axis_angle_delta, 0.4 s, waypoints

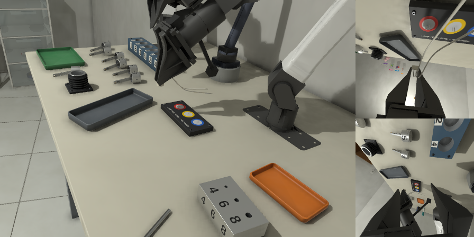R 208 -56 953, 30 44 -84, -91 -12 -39, 75. L 308 136 888, 77 -11 -63, 15 99 1, 16. Camera 596 671 1143, -47 -72 -51, -86 50 9

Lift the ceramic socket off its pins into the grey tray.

left position: 7.7 -1.6 0.4; rotation: 0.00 0.07 1.00 24.7; gripper: 1.1
